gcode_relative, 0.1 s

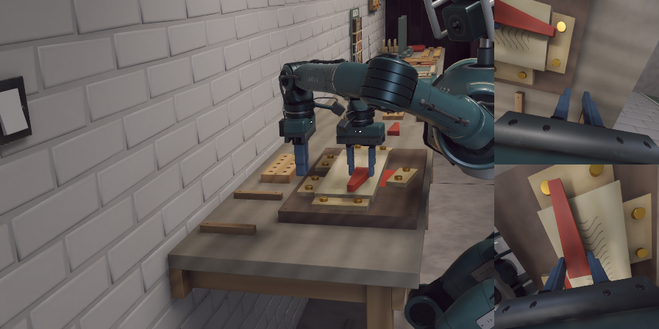R 313 62 82, -1 0 -100, 99 -10 -1, 39. L 420 247 139, -1 -1 -100, 0 100 -1, 22. Base. Camera 115 1543 523, 31 -91 -27, -95 -30 -6

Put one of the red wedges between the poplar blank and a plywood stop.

T1 G91 G1 X0.0 Y0.0 Z0.0 A0.0 B0.0 C0.0 S27.7
M100 (base) -1.6 -6.4 0.0
